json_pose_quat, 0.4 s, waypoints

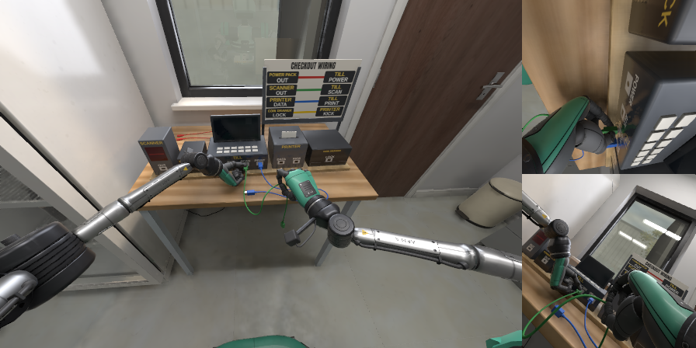R 518 -111 913, 72 27 -64, 59 23 77, 0, tips 18 39 107, 20 51 108, 7 45 63, -10 43 56, -22 42 51. L 678 0 851, 61 -79 -12, 15 -3 99, 0, tips 12 -39 123, 16 -58 125, 6 -45 62, -10 -43 55, -22 -42 51. Base. Head -6 34. Camera 145 -8 1293, 74 -8 -67, -10 -99 1
{"right": {"position": [0.518, -0.111, 0.913], "rotation": [0.246, 0.515, 0.743, 0.349], "gripper": 0.000, "thumb": [0.018, 0.039, 0.107], "index": [0.020, 0.051, 0.108], "middle": [0.007, 0.045, 0.063], "ring": [-0.010, 0.043, 0.056], "little": [-0.022, 0.042, 0.051]}, "left": {"position": [0.678, 0.000, 0.851], "rotation": [0.639, 0.694, 0.279, 0.181], "gripper": 0.000, "thumb": [0.012, -0.039, 0.123], "index": [0.016, -0.058, 0.125], "middle": [0.006, -0.045, 0.062], "ring": [-0.010, -0.043, 0.055], "little": [-0.022, -0.042, 0.051]}, "base": [0.000, 0.000, 0.000], "head": [-0.100, 0.601]}

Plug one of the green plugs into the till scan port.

{"right": {"position": [0.520, -0.111, 0.912], "rotation": [0.245, 0.515, 0.744, 0.349], "thumb": [0.018, 0.049, 0.101], "index": [0.021, 0.041, 0.101], "little": [-0.021, 0.041, 0.051]}, "left": {"position": [0.684, -0.001, 0.854], "rotation": [0.632, 0.698, 0.295, 0.162], "thumb": [0.025, -0.070, 0.107], "index": [0.024, -0.023, 0.106], "ring": [-0.010, -0.043, 0.056]}}
